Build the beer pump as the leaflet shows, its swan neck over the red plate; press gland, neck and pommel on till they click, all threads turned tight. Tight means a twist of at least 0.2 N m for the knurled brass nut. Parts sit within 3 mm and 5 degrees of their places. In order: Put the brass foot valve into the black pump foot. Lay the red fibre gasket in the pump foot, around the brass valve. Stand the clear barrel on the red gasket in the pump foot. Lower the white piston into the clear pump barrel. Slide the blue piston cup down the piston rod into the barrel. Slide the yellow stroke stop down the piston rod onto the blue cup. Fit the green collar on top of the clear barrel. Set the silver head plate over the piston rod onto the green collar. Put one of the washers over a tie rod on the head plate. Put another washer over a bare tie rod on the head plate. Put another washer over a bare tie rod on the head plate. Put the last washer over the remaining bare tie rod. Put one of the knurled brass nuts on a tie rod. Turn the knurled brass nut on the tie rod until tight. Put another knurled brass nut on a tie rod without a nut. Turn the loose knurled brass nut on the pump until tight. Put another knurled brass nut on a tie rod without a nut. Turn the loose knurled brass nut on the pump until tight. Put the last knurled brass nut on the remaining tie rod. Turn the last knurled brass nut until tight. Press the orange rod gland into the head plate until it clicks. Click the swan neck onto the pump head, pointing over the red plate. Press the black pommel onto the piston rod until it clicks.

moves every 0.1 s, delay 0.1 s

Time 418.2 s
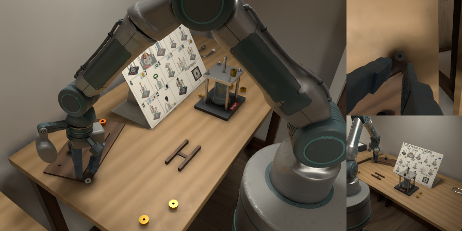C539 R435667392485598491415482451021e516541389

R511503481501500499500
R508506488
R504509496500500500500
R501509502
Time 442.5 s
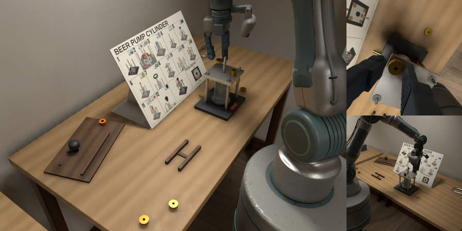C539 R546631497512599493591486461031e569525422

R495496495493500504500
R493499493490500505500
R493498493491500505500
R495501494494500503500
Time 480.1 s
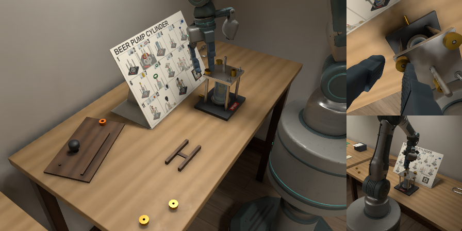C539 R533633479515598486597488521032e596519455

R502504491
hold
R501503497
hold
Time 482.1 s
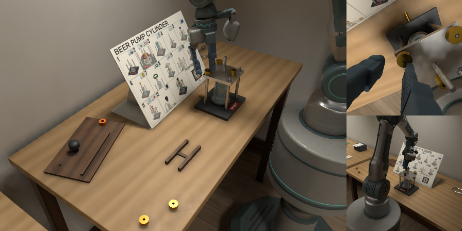C539 R533633478515598487597488521032e597519454

hold
R502504497
R502500497
R502496498500501500500
R503495505505500501500
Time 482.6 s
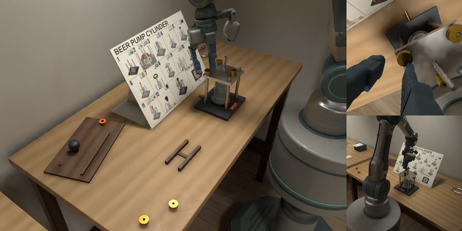C539 R533633477516598487597487520032e597519454

R505496513511500502500
R506498513512500502500
R504500510509500502500
R502503505
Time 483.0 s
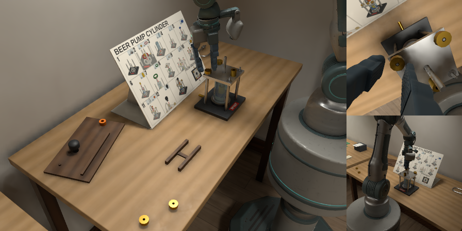C539 R535632482513599501597487518032e601518452

R501507502
R501509500501500500500
R501508500501500500484
R501505499
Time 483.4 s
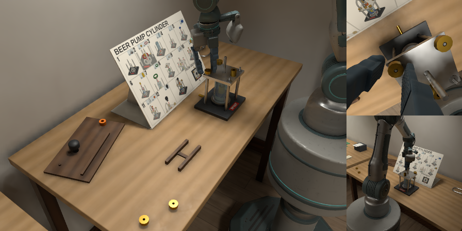C539 R535636482513599502597487518032e599518452

R500503499
hold
hold
R501500500
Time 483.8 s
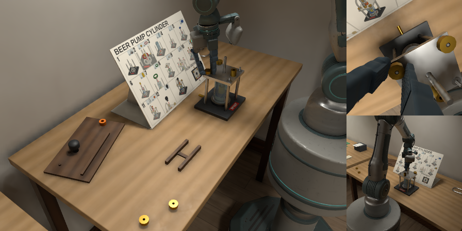C539 R534636482513599503597487518023e599518452

hold
R501500500500500500490
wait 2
R501500499500508500500
R501500498500516500500
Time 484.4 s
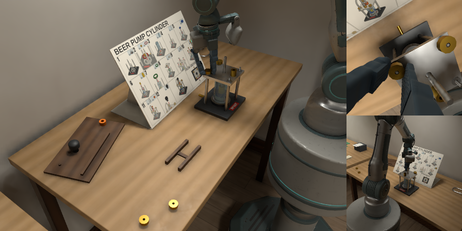C539 R534636482513599502598487515023e598519452

R501500497500520500500
R501500497500519501500
R501500498500515501500
R501499500500494500500
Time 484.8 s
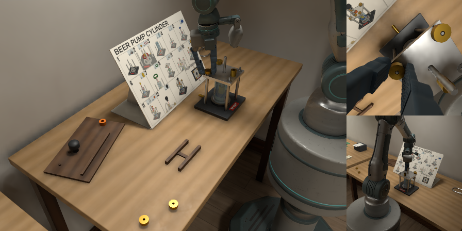C539 R534637481513599499599487491022e598519453

hold
hold
hold
hold
R501499499500507500500
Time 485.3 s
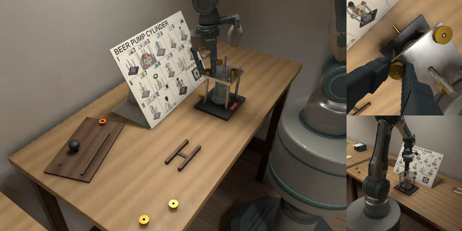C539 R534636482513599500599487500022e598519453

R501500498500513500500
R501500499500511500500
hold
hold
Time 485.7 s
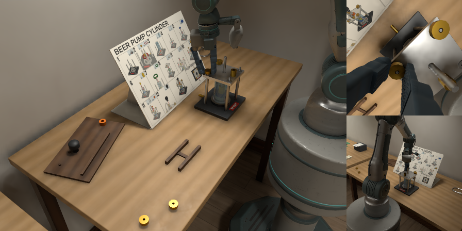C539 R534636481513599498599487489022e598519453

R502500500500502500510
R502500500500502500509
hold
hold
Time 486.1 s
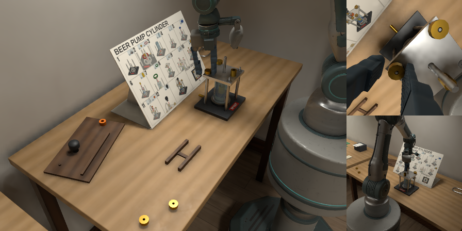C539 R534637481513599498598487488032e598519453

hold
hold
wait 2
R500488498
R499479495
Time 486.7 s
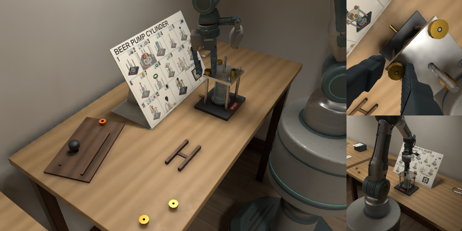C539 R534637481513599498598487487031e599518453

R498479488
R496488479500501500500
R492498467500502500500
R489507456500503500500
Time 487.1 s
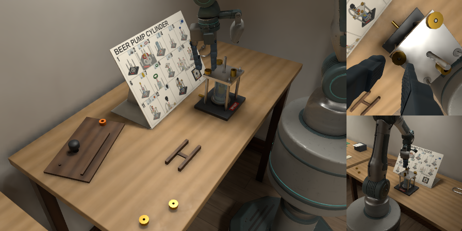C539 R533630475513599498598487486031e601517449

R488513451500503500500
R488515450500503500500
R488515450499503500500
R488515450499503501500
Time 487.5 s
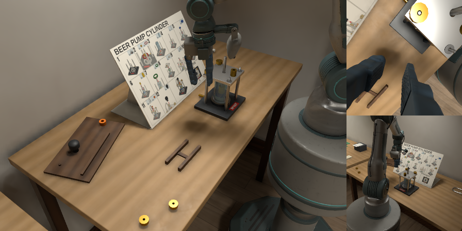C539 R527635454513599499597487482031e596519444

R488515451499503501500
R488515451499503501500
R488515451499503500500
R488515450499503500500
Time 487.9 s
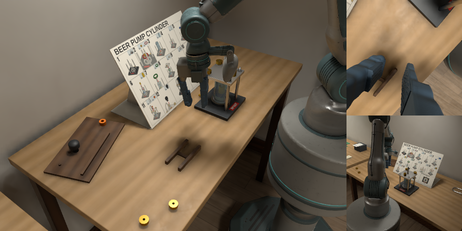C539 R522642434513599498597487478031e588522438

R487515450499503501500
R487515450499503501500
R487515451499503501500
R487516451499503500500
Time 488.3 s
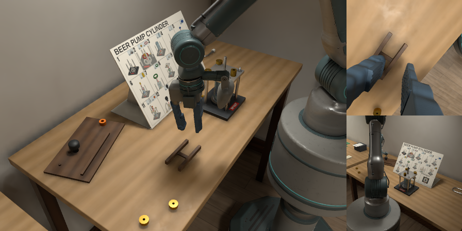C539 R516649413513599498596487474031e579526429

R488516451499503500500
R488517451499503501500
R488518451499503501500
R488519452499503500500
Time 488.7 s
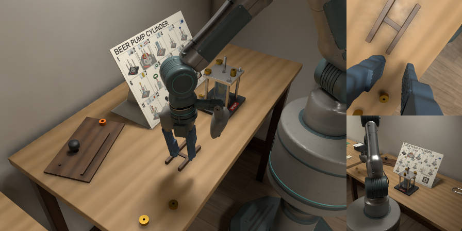C539 R511656392513599497594487470031e571534419

R488519453499503500500
R489518456499503501500
R491515465499502501500
R494511475499502501500
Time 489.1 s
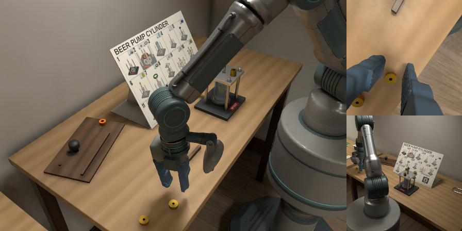C539 R506664373513599497593487466031e564543409

R497506487
hold
hold
R501498500
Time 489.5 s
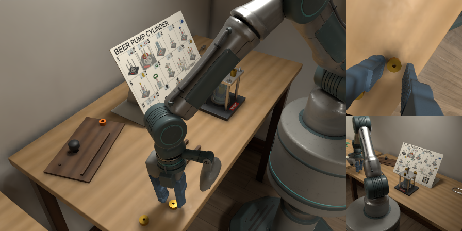C539 R504667368512599496593487465031e563545407

hold
hold
R501505500500502500500
R500511500500504500500
R500514500
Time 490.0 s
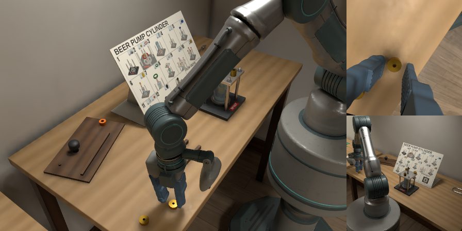C539 R504668368512599496592487463031e562546406

R501512500
R502506500
hold
hold
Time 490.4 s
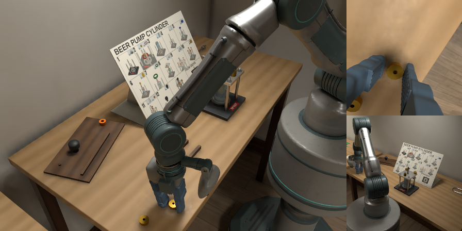C539 R504673368512599495591487462031e560547406

R501499500500500500488
hold
hold
hold
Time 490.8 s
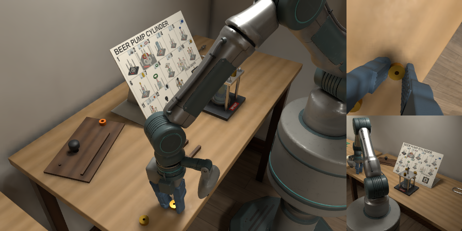C539 R504673368512599495591487462023e560548405

hold
R502498500500500501495
hold
hold
hold
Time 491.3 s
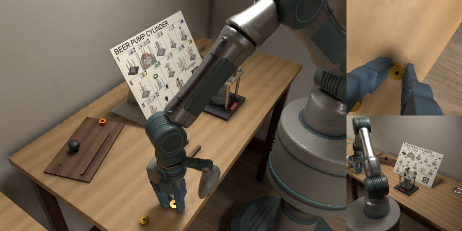C539 R504673368512599495591487462023e561547405

R504488505500502500500
R510478511500505500500
R519473522500511501500
R528475533501516501500
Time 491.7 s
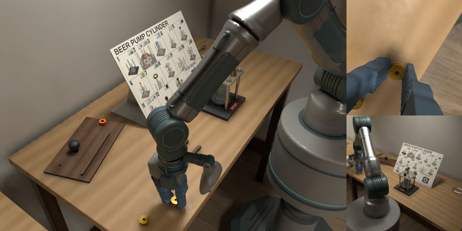C539 R507667371511599494589488457023e566541410

R532476540502519501500
R533477543502520500500
R532478544502521500500
R531479544502521501500
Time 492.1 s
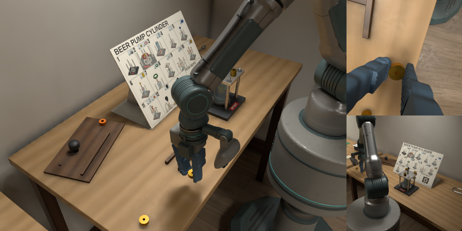C539 R519658388508599493574490434023e580528421

R530478545501521501500
R529478546501521500500
R527478547501521500500
R526478548501521500500
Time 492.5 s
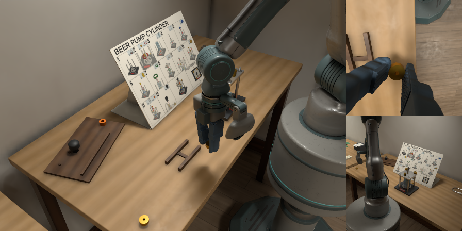C539 R531650407504600492551491414023e596519433

R525478548501521500500
R523478549501521500500
R522478550501521501500
R521478550501521501500
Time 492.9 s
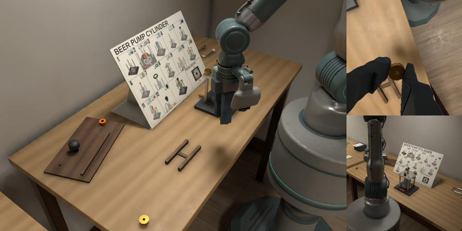C539 R541641427501600491522491403023e614515440

R519478551501521500500
R518479552500521499500
R516479553500521500500
R515480553500521500500
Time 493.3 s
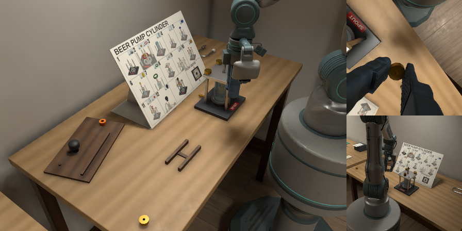C539 R548632448497599489492489401023e628514441

R513482554500521500500
R512484555500521500500
R511489554499521500500
R509495552499520500500
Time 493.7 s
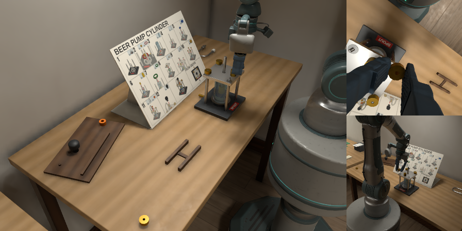C539 R554626470493599489463487408023e630514440

R507504542500516499500
R504511529500511499500
R502509514
hold
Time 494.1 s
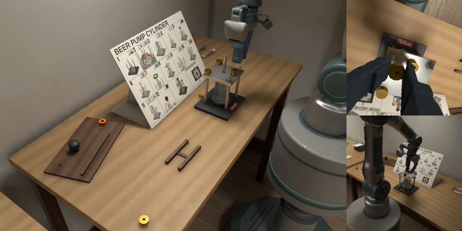C539 R556628486491599488445485418023e624514444

R501499500501500500500
hold
hold
R501500499
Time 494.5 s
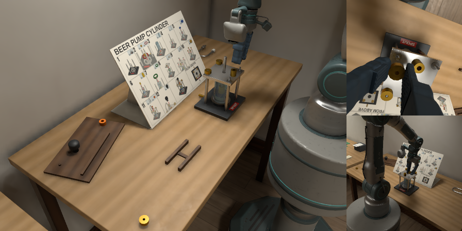C539 R556629486491599489444486418023e624514444

R503502498
R504503497
R504503497
R503503498
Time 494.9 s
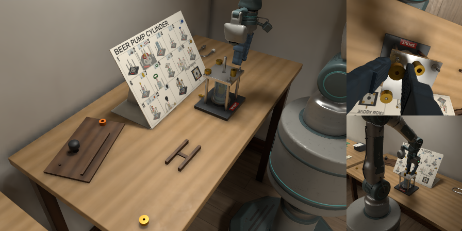C539 R557630486491599489444486418023e624514443

R503503498
R504503497
R504503497
R502503498
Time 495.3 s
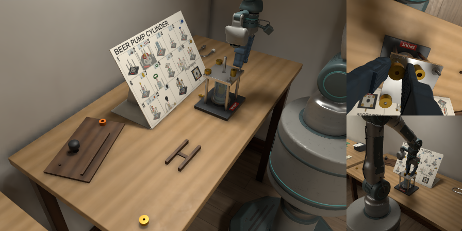C539 R558632485491599489444486418023e625514443

R501504499
R501505500
R501505500
R501505499
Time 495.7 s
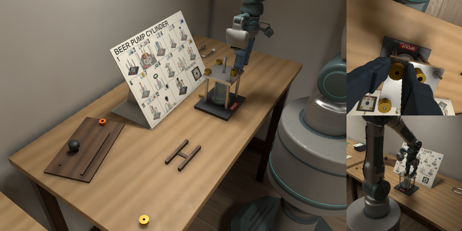C539 R558634485491599489444486418023e623514444

R501504499
R501502499
hold
R501499499
